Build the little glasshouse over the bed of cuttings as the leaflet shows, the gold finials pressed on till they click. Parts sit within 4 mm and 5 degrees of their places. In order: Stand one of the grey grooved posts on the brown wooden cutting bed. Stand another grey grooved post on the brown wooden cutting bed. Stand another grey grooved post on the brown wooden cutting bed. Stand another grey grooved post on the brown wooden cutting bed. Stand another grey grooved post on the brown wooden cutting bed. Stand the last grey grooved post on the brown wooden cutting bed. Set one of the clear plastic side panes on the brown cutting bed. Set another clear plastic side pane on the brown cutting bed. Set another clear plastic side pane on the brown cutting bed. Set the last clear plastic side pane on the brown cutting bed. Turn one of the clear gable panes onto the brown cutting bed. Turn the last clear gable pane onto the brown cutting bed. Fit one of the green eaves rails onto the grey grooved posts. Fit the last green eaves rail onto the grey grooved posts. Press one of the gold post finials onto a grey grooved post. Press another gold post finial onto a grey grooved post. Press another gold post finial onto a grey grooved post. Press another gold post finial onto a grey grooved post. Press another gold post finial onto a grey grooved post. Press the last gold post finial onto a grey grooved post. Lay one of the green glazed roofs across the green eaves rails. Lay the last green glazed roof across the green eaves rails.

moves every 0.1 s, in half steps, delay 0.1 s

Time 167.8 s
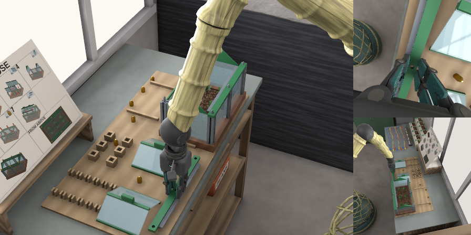C540 R501782503501600500409501542021e546617525

R500398500
R501392502
R500390507
R501392519
R503404544
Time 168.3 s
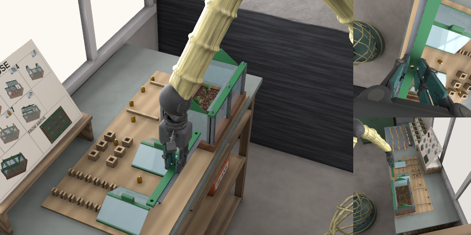C540 R501754505500600500409500542021e560598533

R504418570
R505438589
R505454600
R507468606
R507476609
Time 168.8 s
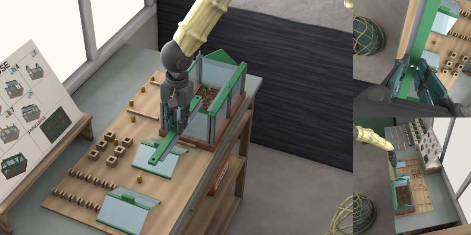C540 R503735526500600499409501542021e575587552

R507482609
R506486612
R506490612
R508492611
R508494611
